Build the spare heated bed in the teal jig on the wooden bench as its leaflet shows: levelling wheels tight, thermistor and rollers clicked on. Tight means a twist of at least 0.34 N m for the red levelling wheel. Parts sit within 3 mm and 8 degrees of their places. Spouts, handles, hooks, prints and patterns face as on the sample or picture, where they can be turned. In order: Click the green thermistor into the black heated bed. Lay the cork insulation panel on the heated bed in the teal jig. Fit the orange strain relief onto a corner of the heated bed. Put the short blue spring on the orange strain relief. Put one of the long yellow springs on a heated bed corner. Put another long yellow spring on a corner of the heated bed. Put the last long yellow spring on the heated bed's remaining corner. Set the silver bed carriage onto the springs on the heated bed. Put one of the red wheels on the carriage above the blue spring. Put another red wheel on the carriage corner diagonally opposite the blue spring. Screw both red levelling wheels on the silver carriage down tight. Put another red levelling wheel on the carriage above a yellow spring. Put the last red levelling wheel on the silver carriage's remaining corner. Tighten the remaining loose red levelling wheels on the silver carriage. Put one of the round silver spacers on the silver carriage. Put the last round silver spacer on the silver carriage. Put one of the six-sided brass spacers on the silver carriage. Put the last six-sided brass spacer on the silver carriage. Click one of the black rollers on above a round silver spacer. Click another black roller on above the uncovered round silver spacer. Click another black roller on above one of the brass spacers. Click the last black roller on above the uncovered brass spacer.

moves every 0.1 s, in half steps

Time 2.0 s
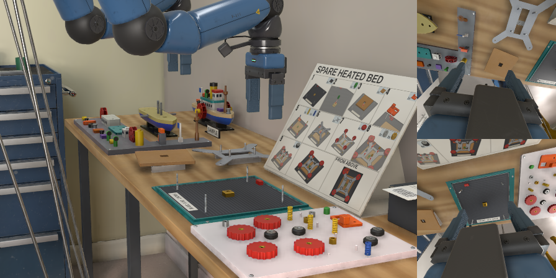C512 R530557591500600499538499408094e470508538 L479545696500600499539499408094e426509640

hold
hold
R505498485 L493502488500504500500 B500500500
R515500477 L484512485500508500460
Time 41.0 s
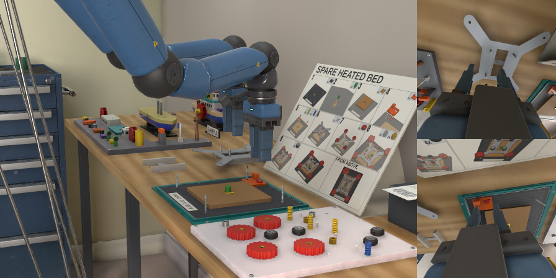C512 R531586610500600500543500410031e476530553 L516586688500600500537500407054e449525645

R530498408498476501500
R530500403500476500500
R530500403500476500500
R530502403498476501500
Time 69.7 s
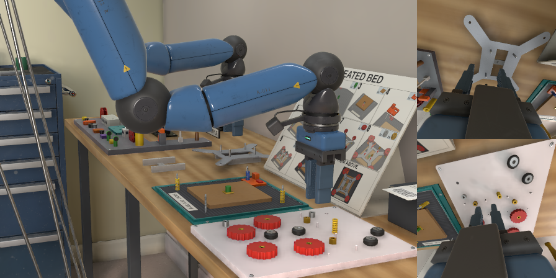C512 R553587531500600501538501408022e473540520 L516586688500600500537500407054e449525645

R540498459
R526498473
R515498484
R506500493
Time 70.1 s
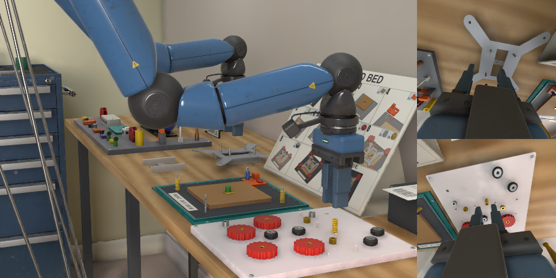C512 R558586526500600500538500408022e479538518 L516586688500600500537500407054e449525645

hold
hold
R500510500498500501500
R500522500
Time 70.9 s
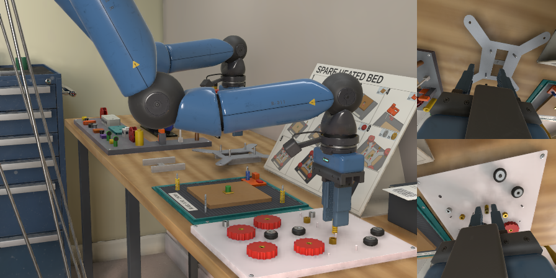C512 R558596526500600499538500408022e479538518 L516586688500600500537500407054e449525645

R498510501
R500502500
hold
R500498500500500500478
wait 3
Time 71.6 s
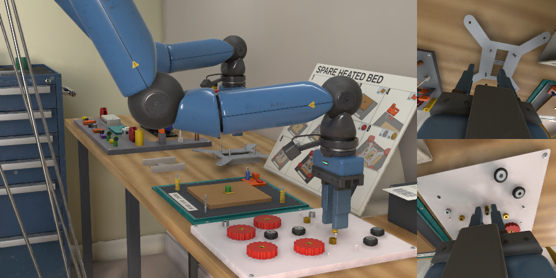C512 R558596526500600499538500408022e479538519 L516586688500600500537500407054e449525645

hold
hold
hold
hold
R499488498
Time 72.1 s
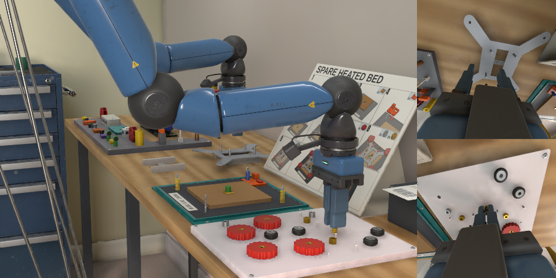C512 R558596526500600499538500408009e479538519 L516586688500600500537500407054e449525645

R497472499
R493454503
R485444510
R462456523
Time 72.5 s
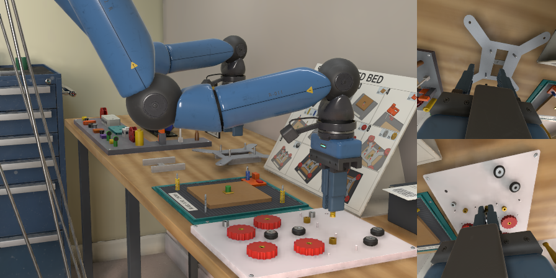C512 R556587527500600500538500408009e477538519 L516586688500600500537500407054e449525645

R437476536
R417492546
R407498554
R405500555
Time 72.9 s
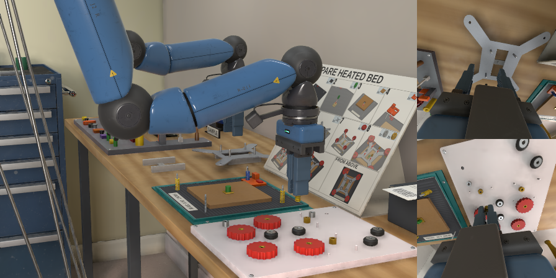C512 R540584537500600499538499408009e463543520 L516586688500600500537500407054e449525646

R405500555
R405502555
R405502555
R408500551
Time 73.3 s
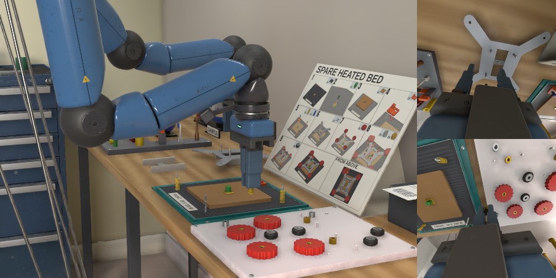C512 R518584549500600499538499408009e448546518 L516586688500600500537500407054e449525646

R414500549
R428502542
R444502534
R463502522
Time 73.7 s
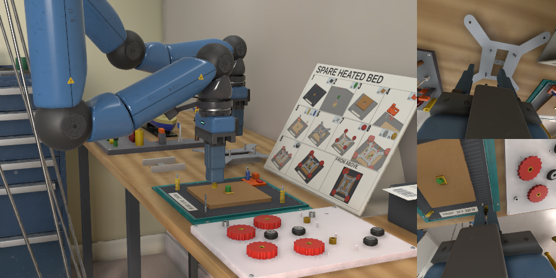C512 R502584558500600499538499408009e439546514 L516586688500600500537500407054e449525646

R481504511
R491504505
R496502501502500499500
R500500500
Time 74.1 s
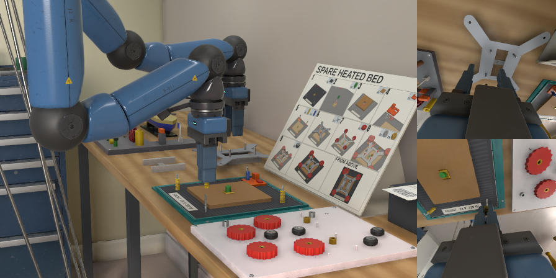C512 R500585560500600500538500407009e438546513 L516586688500600500537500407054e449525645

hold
hold
hold
R497506499
R497514499
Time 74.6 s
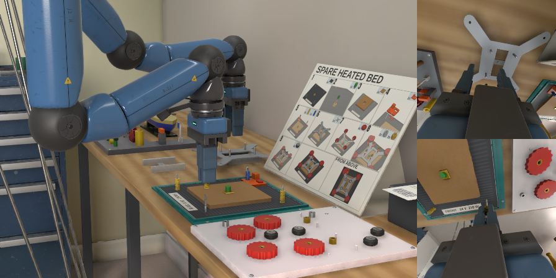C512 R499585560500600500538500407009e438546513 L516586688500600500537500407054e449525645

R497516499
R497516499
R497518499
R500524500
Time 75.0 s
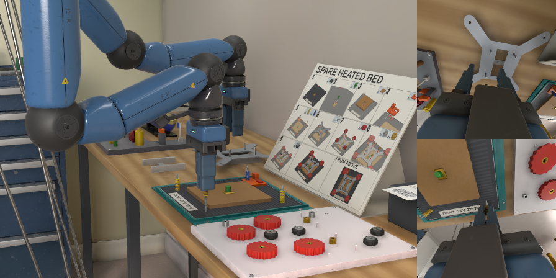C512 R499589559500600500538500407009e437546512 L516586688500600500537500407054e449525645

R500532500
R500538500
R500530500
R499518498
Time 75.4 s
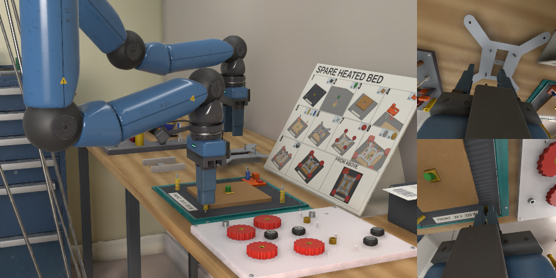C512 R499597559500600500538500407009e436546511 L516586688500600500537500407054e449525645

R499508498
hold
hold
R500500500498500501513 L499508498
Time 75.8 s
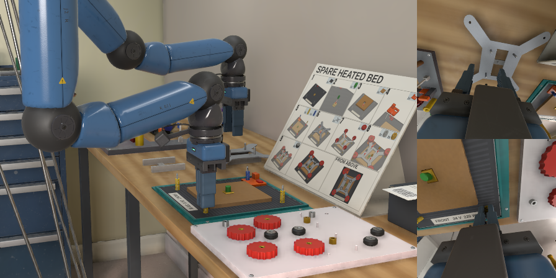C512 R499598559500600500538500407009e435546511 L516586688500600500537500407054e449525645

R500498500 L499518498500498500500
R498488501 L499532498
R500476500 L499540498
R504458499 L499542498502500499500
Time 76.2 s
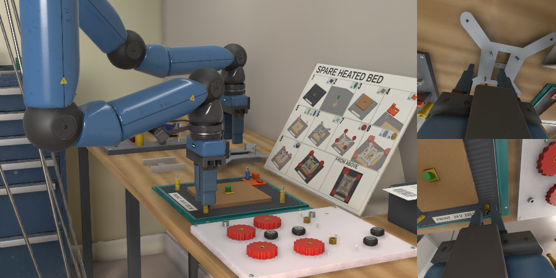C512 R499595559500600499538499408022e436546511 L516593687500600500538500407054e449525646

R508446493500500500540 L500536500
R523458481500500500540 L500524500
R543476467500500500528 L500514500500500500460
R563490451 L500506500500500500460
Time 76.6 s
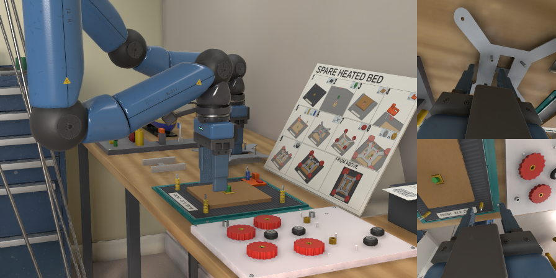C512 R504586555500600500538500408064e439546514 L516599687500600500538500407054e450524646

R574498440 L500502500500500500460
R576502440 L500500500500500500460
R571502444 L500498500500500500462
R558500455
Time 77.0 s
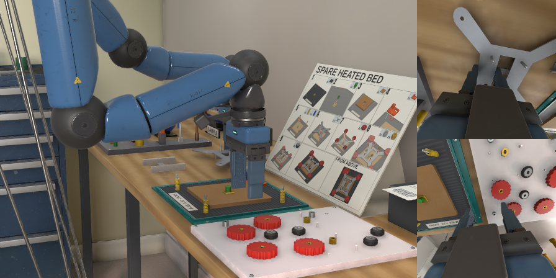C512 R521586542500600500538500408064e447546517 L516600687500600500538500407038e450524646

R544500464
R530500476
R519500487
R508500493
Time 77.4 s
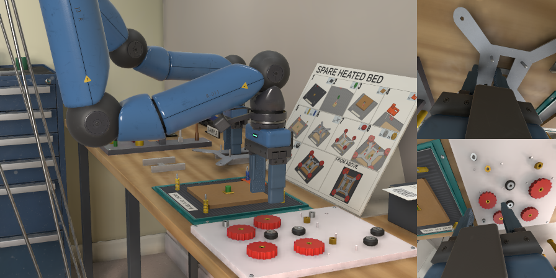C512 R528586537500600500538500408064e453546518 L516599687500600500538500407038e450524646

hold
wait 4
L499498498
hold
hold
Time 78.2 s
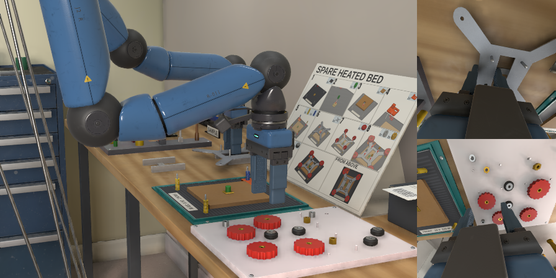C512 R528586536500600499538500408064e453546518 L516599687500600500538500407038e450524646

hold
L500484500
L500470500
L495456498
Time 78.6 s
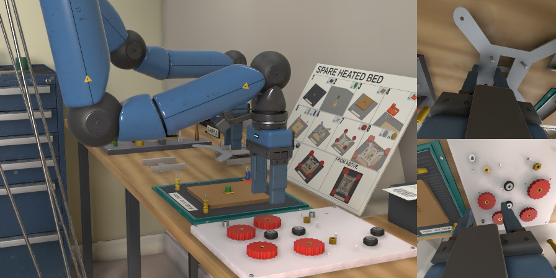C512 R528586536500600499538500408064e453546518 L516595687500600500538500407038e449525645

L487446494
L465458487
L443480479
L420494470
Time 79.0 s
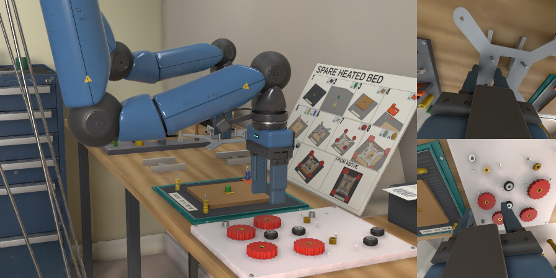C512 R528587536500600500538500408064e453546518 L507588684500600501538500407038e441531641

L408498464
L412500454
L432500438
L467500418
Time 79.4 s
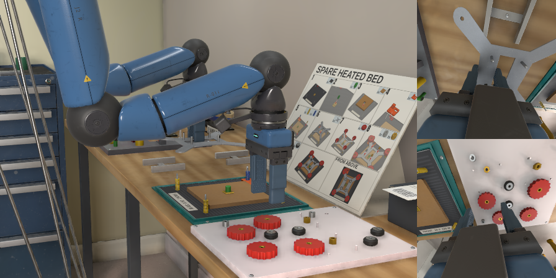C512 R528586536500600499538500408064e453546518 L490588672500600501538500407038e425541631

L501500406
L522500400
L533500398
L536500397
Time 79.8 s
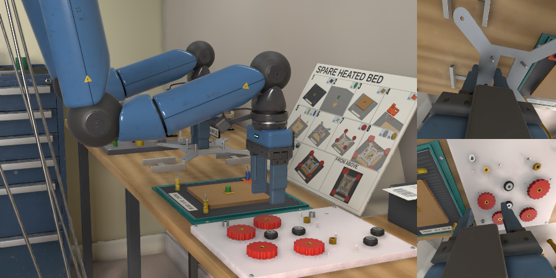C512 R528586536500600499538500408064e453546518 L495588650500600501538501407038e421543623

L534498398
L534498398
L536498397
L536498397
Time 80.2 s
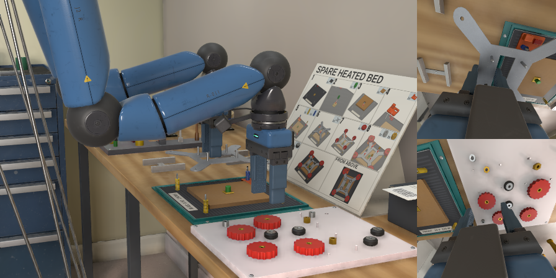C512 R528586536500600499538499408064e453546518 L503588627500600501538501407038e424543618

L534498398
L534500402
L532498409
L527498424
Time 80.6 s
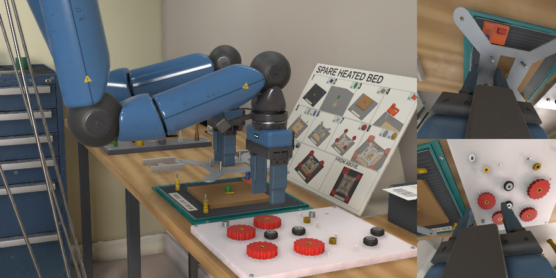C512 R528586536500600499538500408064e453546518 L510588606500600501538501407038e430541612

L522498438
L514498458
L509498478
L503498490
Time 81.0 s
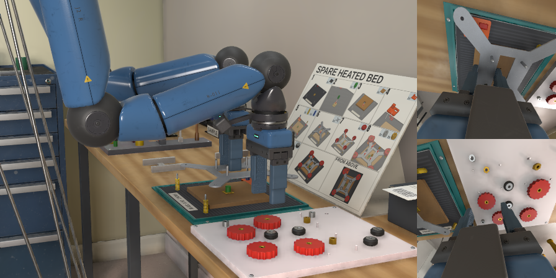C512 R528586536500600500538500408064e453546518 L512588598500600501538501407038e434539609

hold
hold
hold
hold
L490504497
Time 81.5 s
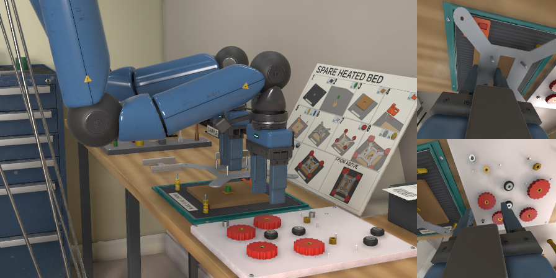C512 R528586536500600500538500408064e453546518 L512588598500600500538500407038e434539609

L480510492
L477512489497500499500
L478514491
L488514496
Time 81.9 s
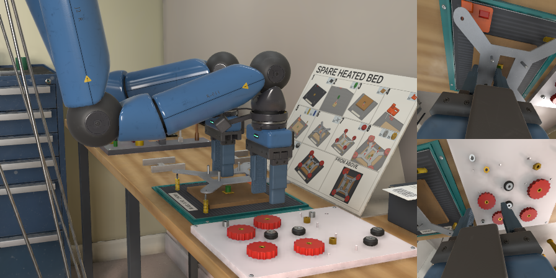C512 R528586536500600500538500408064e453546518 L507592596500600500538500407038e430541609

L496516500
L500516500
L499516498
L499508498
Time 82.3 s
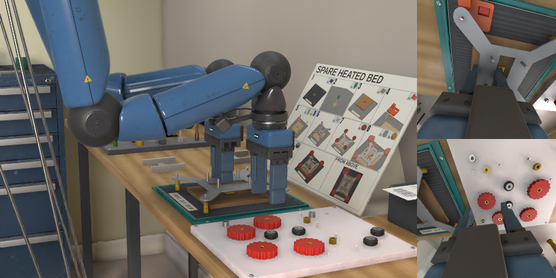C512 R528586536500600500538500408064e453546518 L507595596500600500538500407038e429541609

L500500500
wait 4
L500500500
hold
hold
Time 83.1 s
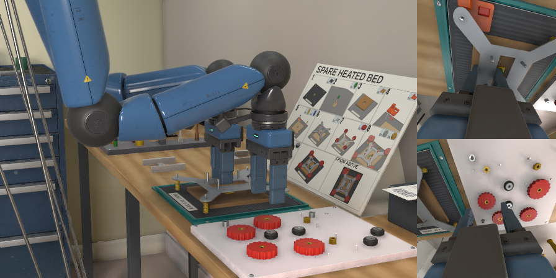C512 R528586536500600500538500408064e453546518 L508595596500600500538500407038e429541609

R500506500 L499502498500500500512
R500516500 L499500498
R500530500 L500490500
R500538500 L498478501
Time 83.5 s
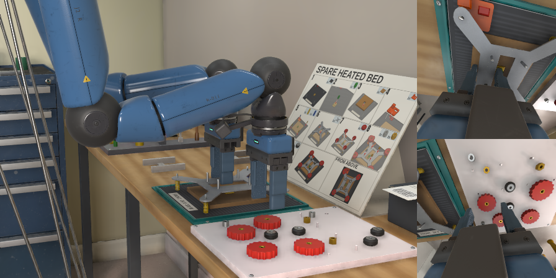C512 R528590536500600500538500408064e452546518 L507594596500600500538500407049e429541609

R498540501 L499462503
R500534500 L495454510
R500522500 L488466530
R500512500502500499460 L476484551
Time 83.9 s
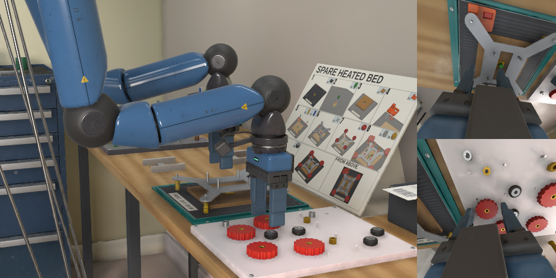C512 R528598536500600500538500408064e451546517 L506586599500600500538500407050e428542610

R500506500500500500460 L465494573
R500502500500500500460 L458498588
L456498595
L456498595
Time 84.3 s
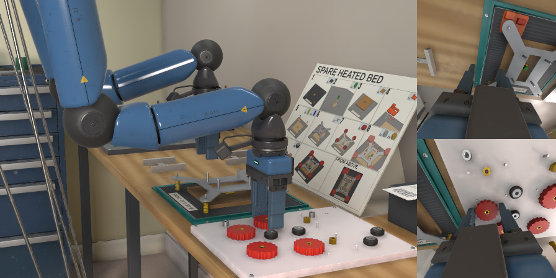C512 R528599536500600500538500408049e451546517 L498585618500600499538499407050e420544615

R500498500500500500460 L458498593
R500498500500500500490 L458498593
R500500500500500500490 L459498590
R500500500500500500490 L463500584
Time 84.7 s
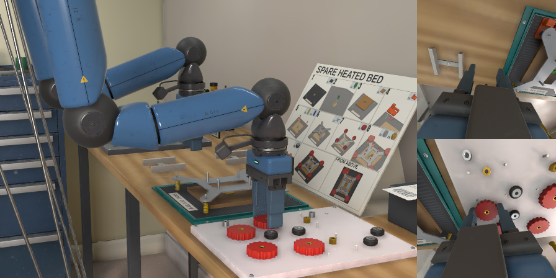C512 R528599536500600500538500408049e451546517 L488585638500600499538499407050e413545618

L468500569
L475498554
L484498536
L491500522
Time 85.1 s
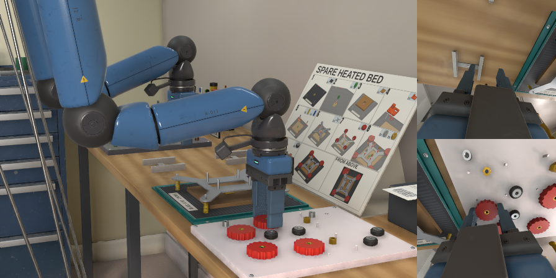C512 R528599536500600500538500408049e451546517 L483585650500600499538499407050e412545620

L497500510
hold
hold
R498488501
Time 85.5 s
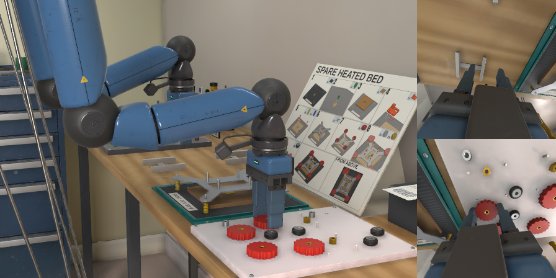C512 R528599536500600500538500408049e451546517 L482585652500600500538500407050e412545620

R498474501
R499456503
R500442511
R500450534
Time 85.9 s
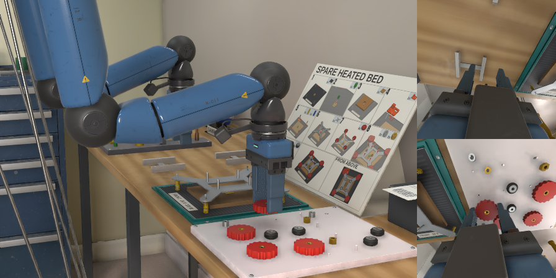C512 R528589537500600500538500408049e452546518 L482585652500600500538500407050e412545620

R500470558
R502486580
R501496596
R500500603
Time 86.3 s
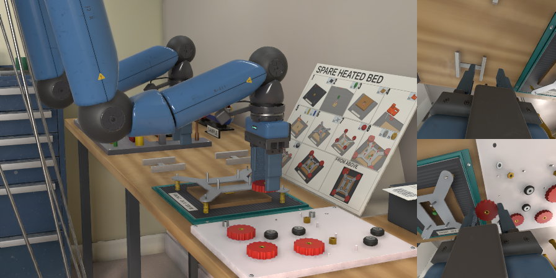C512 R528585554500600500538500408049e457545522 L482585652500600500538500407050e412545620

R500500603
R500498603
R500498604
R500500604
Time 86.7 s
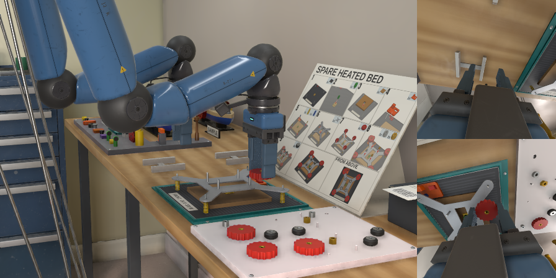C512 R528585577500600500538500407049e465541532 L482585652500600500538500407050e412545620

R500500603
R500498603
R502498602
R501500596
